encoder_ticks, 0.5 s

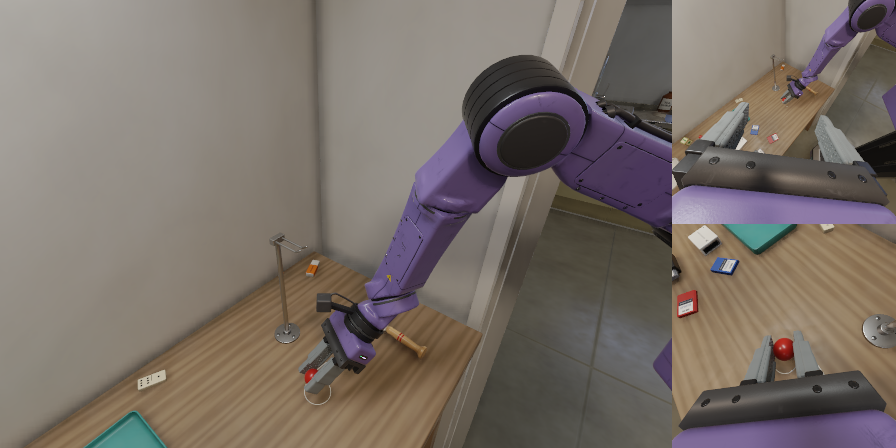R joints 119 -8 -13 109 150 -52 40, 560 -233 806, 63 31 -71, 44 -90 0, 28. L joints 134 55 67 93 0 -75 136, 516 128 1244, 10 -84 -53, -99 -2 -16, 94. Torso joints 736. Camera 479 134 1344, 9 -85 -51, -100 -10 0
3402,1962,1900,3288,3756,1457,2505,28,3569,2676,2806,3106,2045,1195,3598,94,736

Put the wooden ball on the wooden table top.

3357,1975,1899,3253,3750,1443,2489,0,3568,2676,2806,3106,2046,1195,3598,94,736
